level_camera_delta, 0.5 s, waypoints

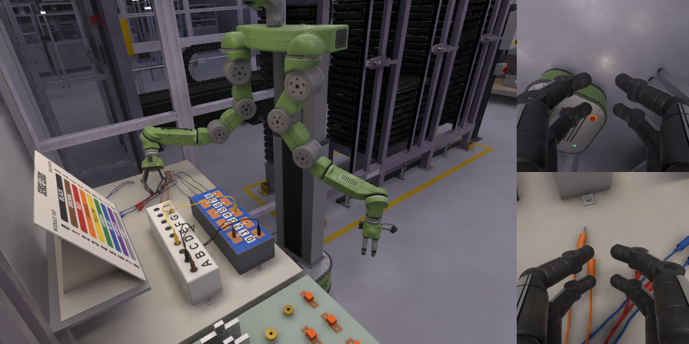R -496 693 1126, 10 75 -65, -96 -10 -26, 16, tips 18 -16 147, 18 16 147, -18 16 147, -18 -16 147. L 401 917 939, 1 100 0, -36 0 -93, 24, tips 18 20 146, 18 -20 147, -18 -20 147, -18 20 147. Base. Camera 1586, -3 49 87, 100 6 0

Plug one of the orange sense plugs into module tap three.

R508514508457500478501t500500500i500500500m500500500r500500500 L500500500500500500499i500500500m500500500r500500500 B500500500
